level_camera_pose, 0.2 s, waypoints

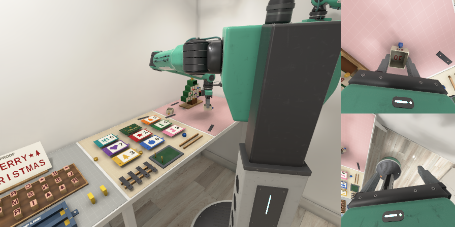R 720 122 1000, 0 100 0, 98 0 -20, 110. L 237 519 1198, 0 100 0, -5 0 -100, 47. Base. Camera 1366, -2 43 90, 100 6 0
R680531500500600500598500480110 L559630550500600500495500400047 B500500500

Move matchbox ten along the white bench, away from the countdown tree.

L562630549500600500478500402043
